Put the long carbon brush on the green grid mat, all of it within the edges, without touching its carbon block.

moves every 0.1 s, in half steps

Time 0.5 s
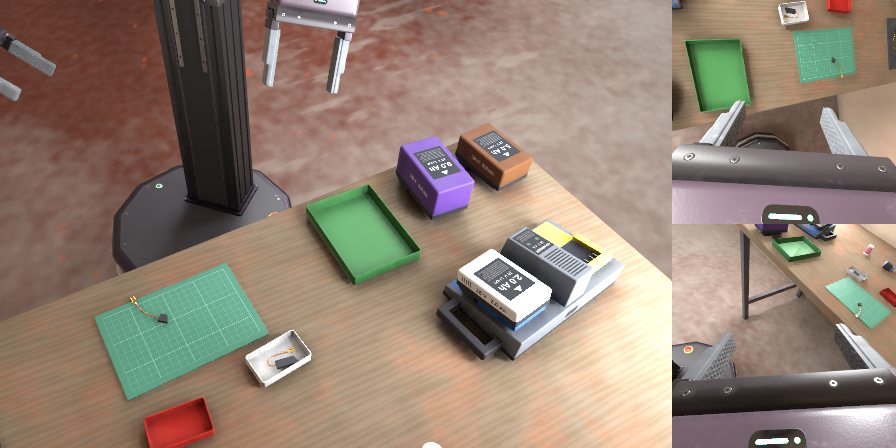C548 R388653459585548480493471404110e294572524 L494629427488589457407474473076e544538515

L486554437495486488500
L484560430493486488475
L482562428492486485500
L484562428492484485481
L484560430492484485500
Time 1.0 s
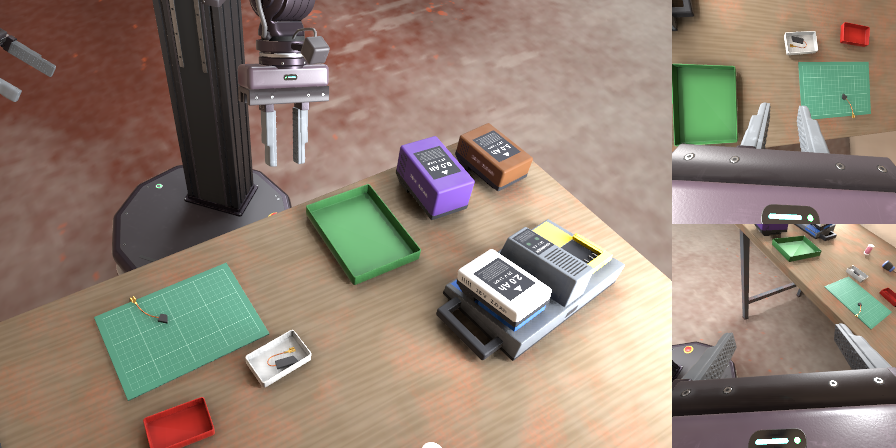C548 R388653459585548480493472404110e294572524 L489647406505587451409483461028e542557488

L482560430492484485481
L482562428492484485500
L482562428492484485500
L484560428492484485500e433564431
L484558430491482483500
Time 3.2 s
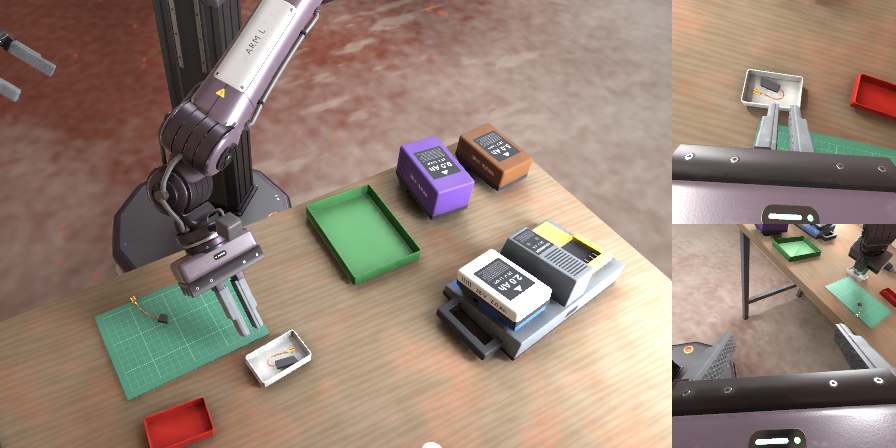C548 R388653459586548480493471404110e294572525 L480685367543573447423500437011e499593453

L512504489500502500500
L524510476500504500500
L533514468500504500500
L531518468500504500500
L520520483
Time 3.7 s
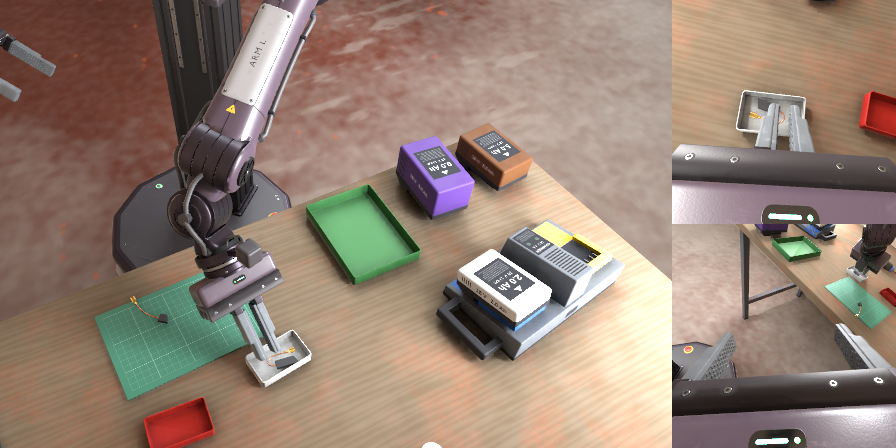C548 R388653459585548480493471404110e294572525 L487689359542573447421501439011e495593452

L504520499498502501500
L498518506
L498514508
L498510506
L499506504
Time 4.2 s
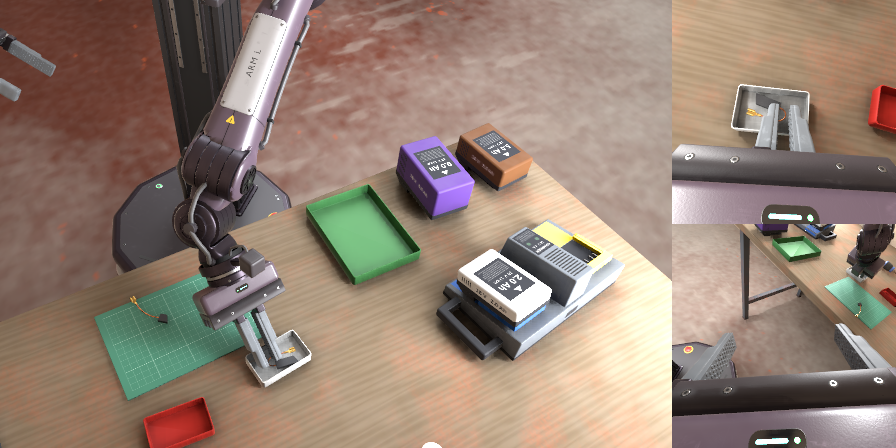C548 R388653459586548480493471404110e294572525 L487694360541573446420500439011e492596452

hold
hold
L499500504500500500497
hold
hold
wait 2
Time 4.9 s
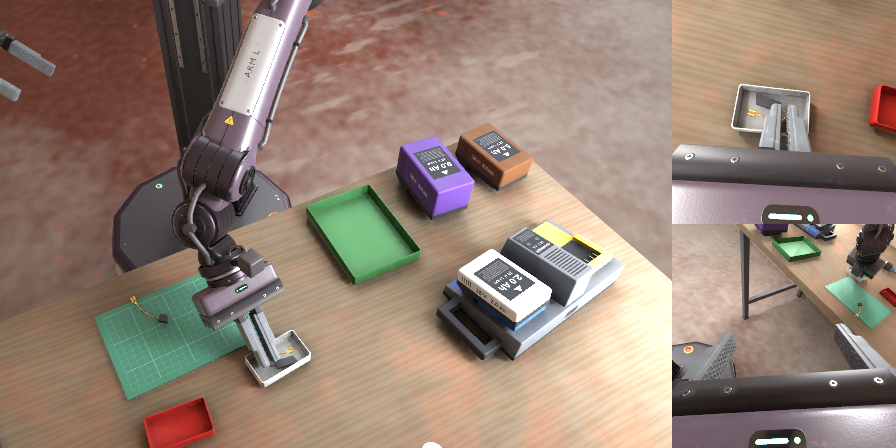C548 R388653459586548480493471404110e294572525 L487694360542573445421500439006e492596452

L499500504502500501497
hold
hold
hold
hold
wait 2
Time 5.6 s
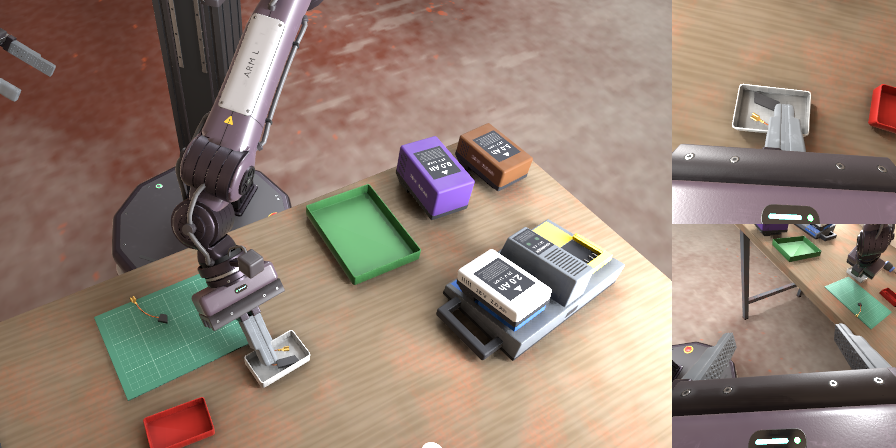C548 R388653459586548480493471404110e294572525 L487694360542573446421500439000e492596452

L501488502
L501474504
L501454502
L501440502
L499434504
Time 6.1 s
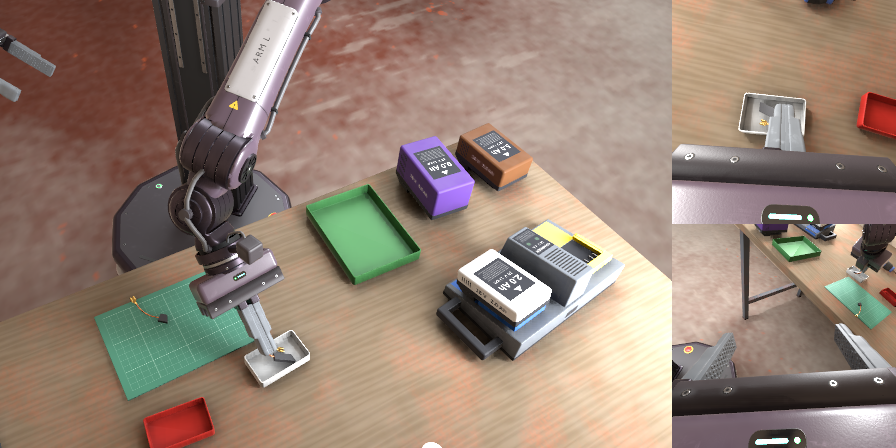C548 R388653459586548480493471404110e294572525 L487685360541573446420500439000e498592452

L494436505
L494450505
L495466503
L497482503
hold
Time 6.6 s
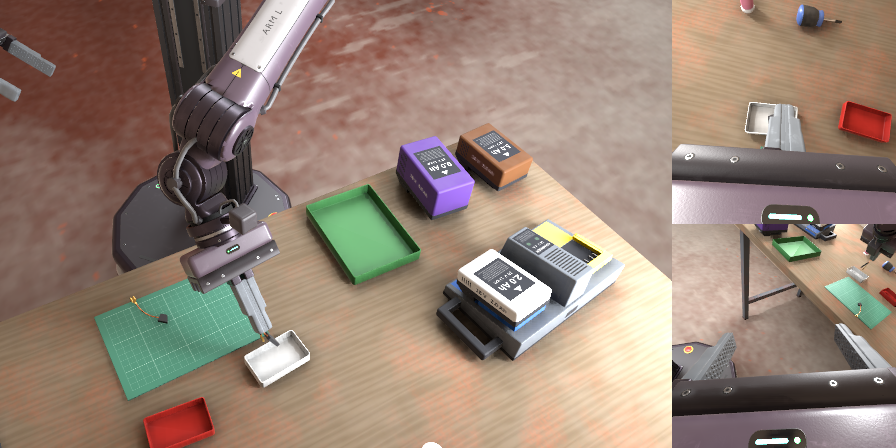C548 R388653459586548480493471404110e294572525 L485674360541573446421500439000e504588453

hold
hold
hold
hold
L499500504
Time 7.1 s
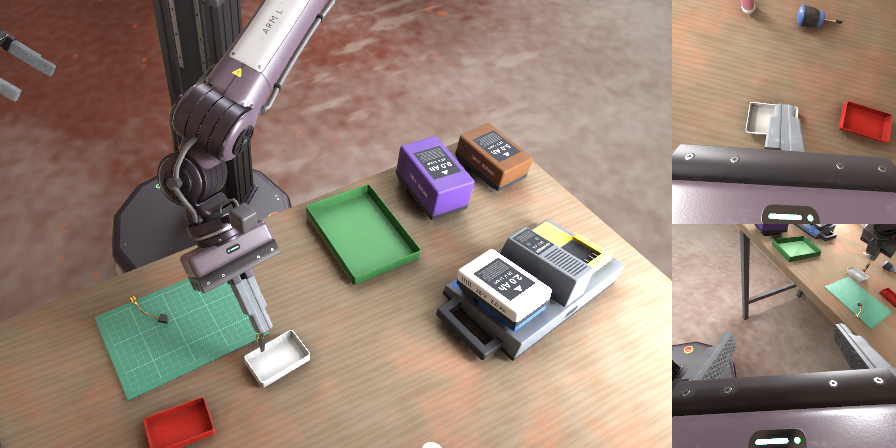C548 R388653459586548480493471404110e294572525 L485674360541573446421500439000e504588453

hold
hold
hold
hold
hold
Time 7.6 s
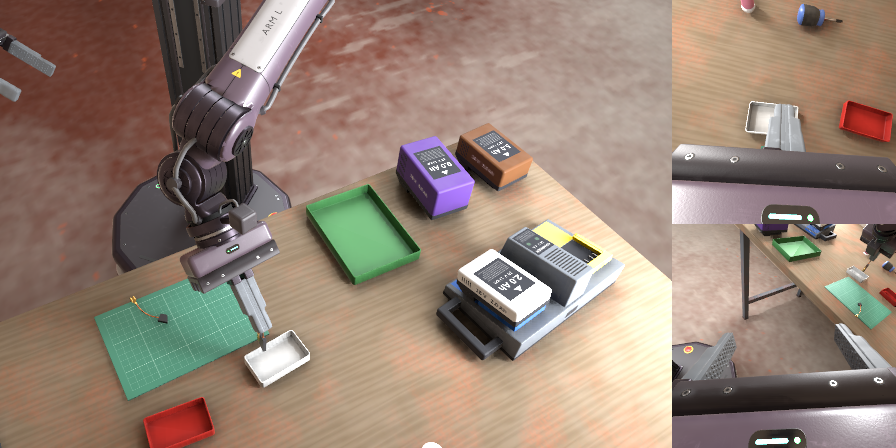C548 R388653459586548480493471404110e294572525 L485674361541573446421500439000e504588453

hold
hold
hold
hold
hold
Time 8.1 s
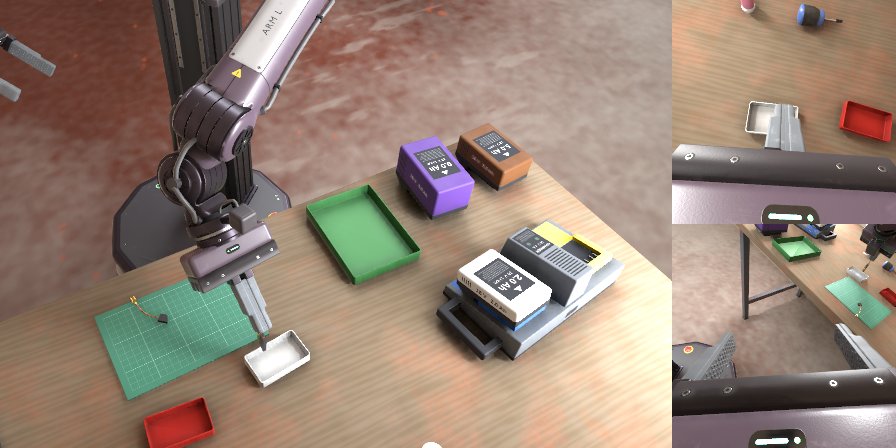C548 R388653459586548480493471404110e294572525 L485674361541573446421500439000e504588453

L491502510500502500500
L479508521500504500500
L462518536502506501500
L448524547501508502500
L445524550
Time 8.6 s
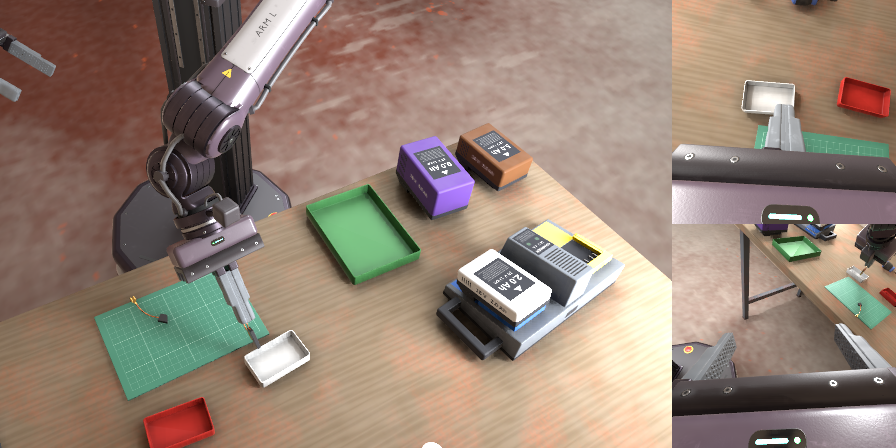C548 R388653459586548480493471404110e294572525 L477678367538574445418500443000e504590454

L450522547500502500500
L454520542
L459520538
L465520533
L468524530
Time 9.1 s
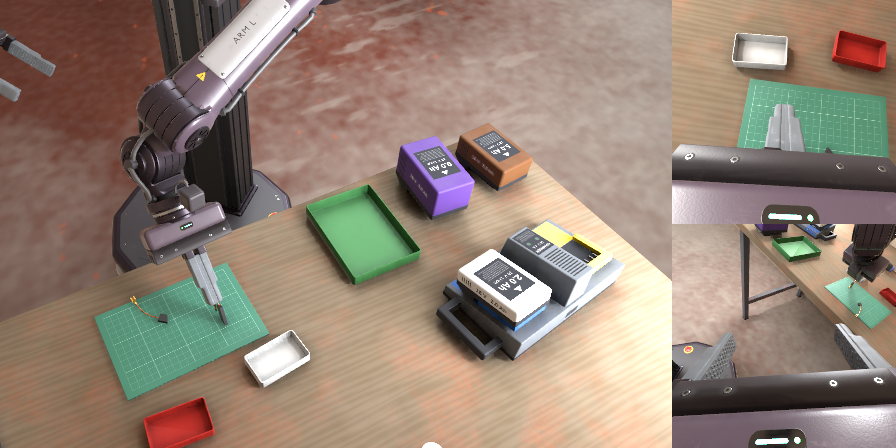C548 R388653459586548480493471404110e294572525 L466684378538574445417500444000e501595455

L471524527
L476522522
L481520519
L486516517500500500512
L491508510
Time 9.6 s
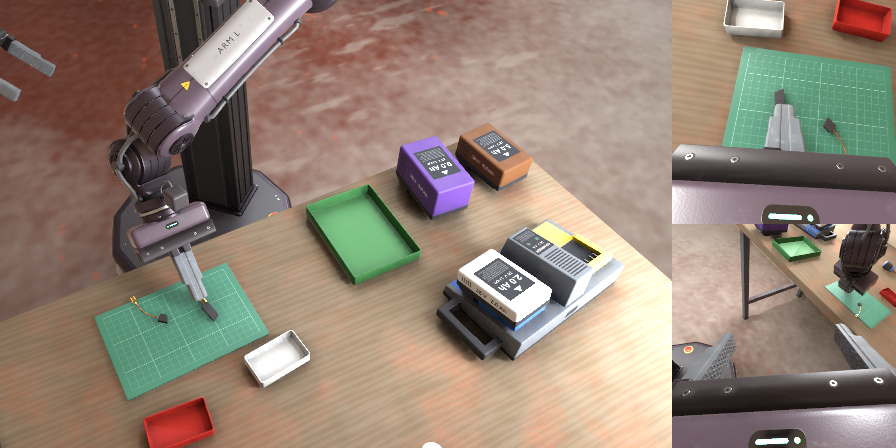C548 R388653459586548480493471404110e294572525 L459691384538574445417500444000e496598456

hold
L501498502
hold
hold
hold
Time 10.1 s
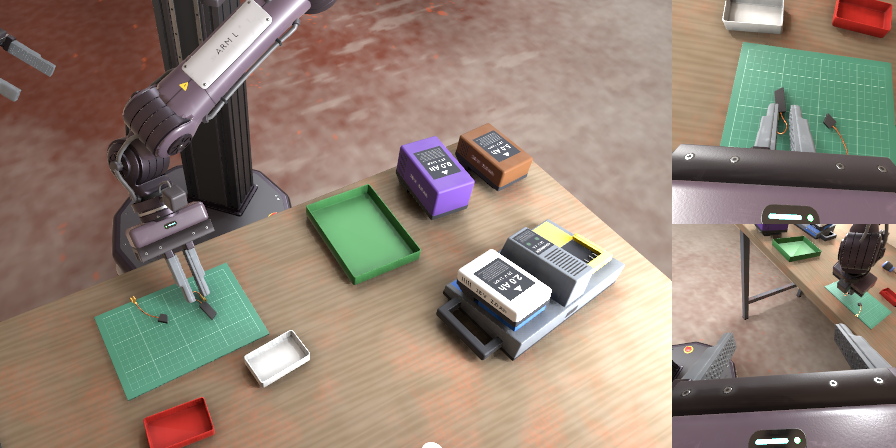C548 R388653459586548480493471404110e294572525 L459691384538574445417500444012e496599456

hold
hold
hold
L502498501
hold
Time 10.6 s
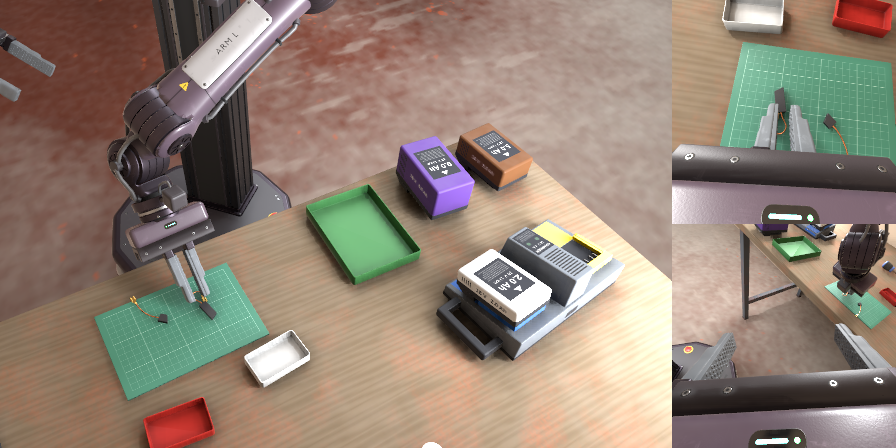C548 R388653459586548480493471404110e294572525 L459691384538574445417500444012e496599456

L502496501
hold
hold
hold
L498484506
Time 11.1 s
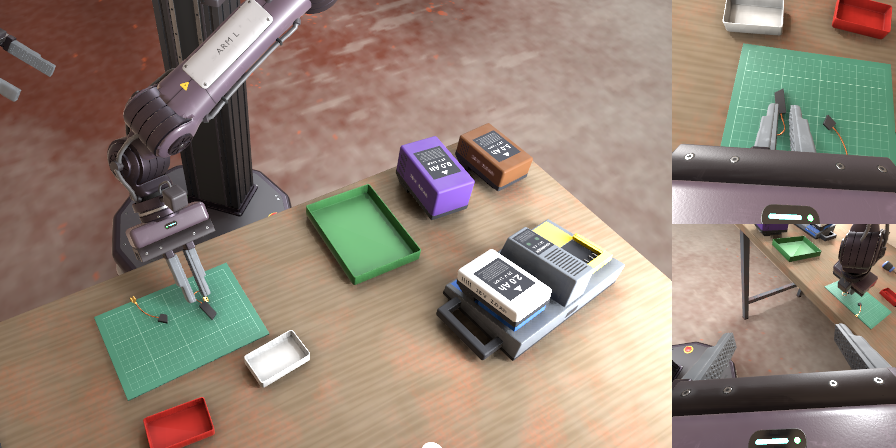C548 R388653459586548480493471404110e294572525 L459691384538574445417500444012e496598456

L492466512500500500518e505492497
L484446526
L476428539500500500540
L470424549500500500540
L468428551500500500540
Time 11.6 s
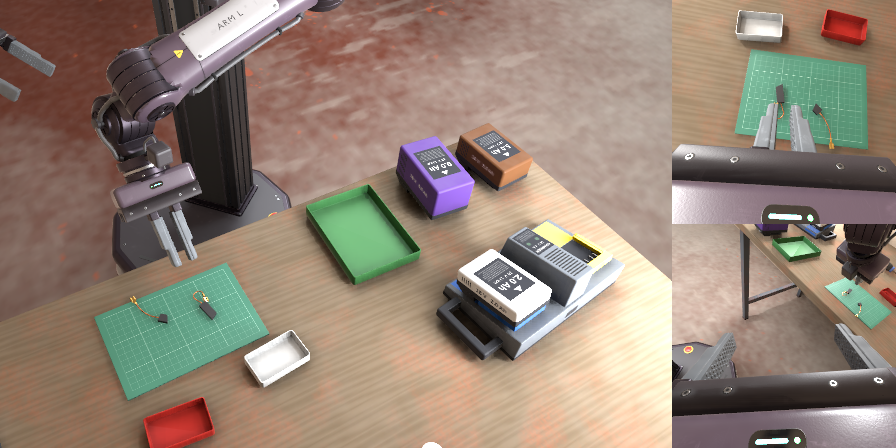C548 R388653459586548480493471404110e294572525 L454676391537574444417499444020e500599459

L474446538501500498540
L484464524501498498535e477548533
L494484513e489530524
L502496507e496510507
Le497500497
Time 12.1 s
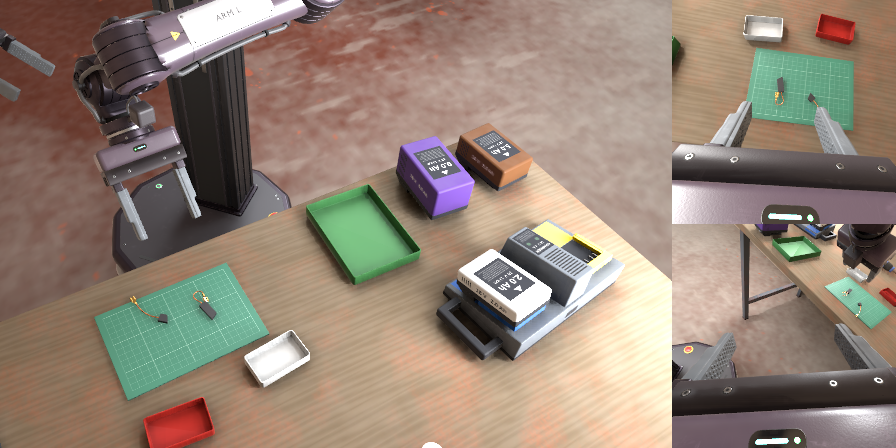C548 R387653459586548480493471404110e294572524 L450667397538574445417500444070e498608465

hold
hold
hold
hold
hold
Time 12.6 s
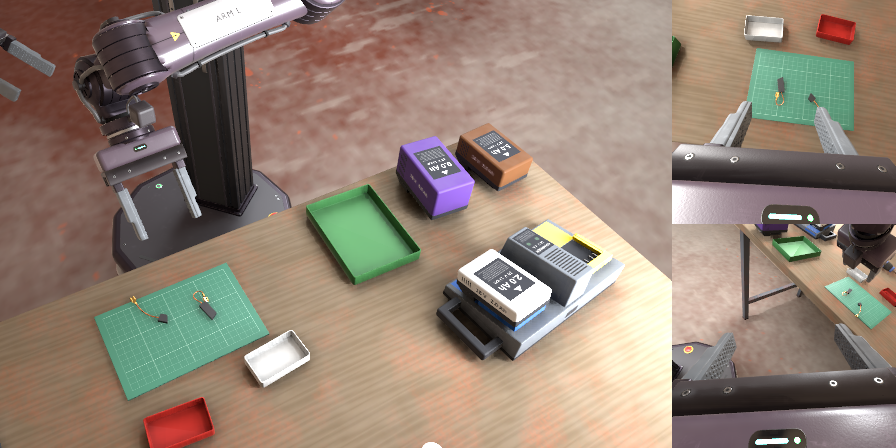C548 R387653459586548480493471404110e294572524 L450667397538574445417500444070e497609466

hold
hold
hold
hold
hold
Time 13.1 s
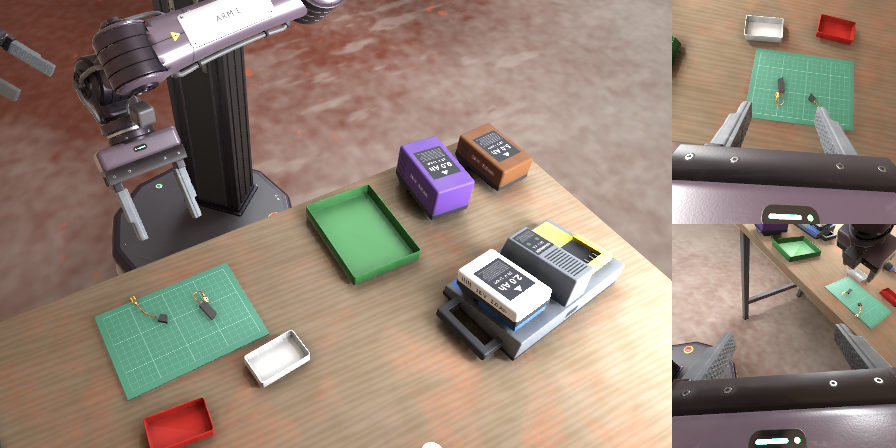C548 R388653459586548480493471404110e294572524 L450667397538574445417500444070e497609466

done
